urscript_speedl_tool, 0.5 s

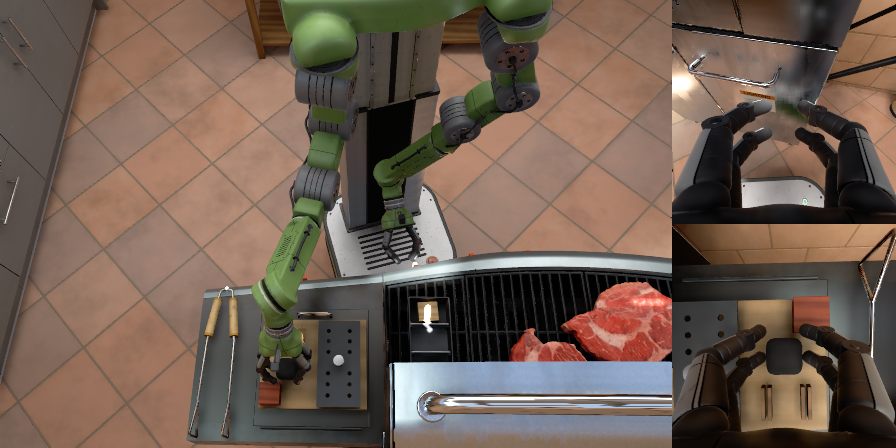R -174 1345 268, -1 90 -44, -100 0 2, 36, tips 19 -27 146, 18 25 146, -18 31 147, -18 -31 147. L 131 1650 667, 17 50 -85, -98 0 -19, 28, tips 18 22 147, 18 -22 147, -18 -22 147, -18 22 147. Base. Camera 2318, -4 90 43, 100 4 0

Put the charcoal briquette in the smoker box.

speedl(in_tool([0.023, -0.124, -0.137, 0.01, -0.04, 0.01]), a=5) # right
rq_move(173) # right
set_thumb([0.000, 0.000, 0.000]) # right
set_index([0.000, 0.000, 0.000]) # right
set_middle([0.000, -0.004, 0.001]) # right
set_ring([0.000, 0.004, 0.000]) # right
speedl(in_tool([0.000, 0.000, 0.000, 0.00, 0.00, 0.00]), a=5) # left
rq_move(199) # left
set_thumb([0.000, 0.000, 0.000]) # left
set_index([0.000, 0.000, 0.000]) # left
set_middle([0.000, 0.000, 0.000]) # left
set_ring([0.000, 0.000, 0.000]) # left
set_base([0.000, 0.000, 0.000])
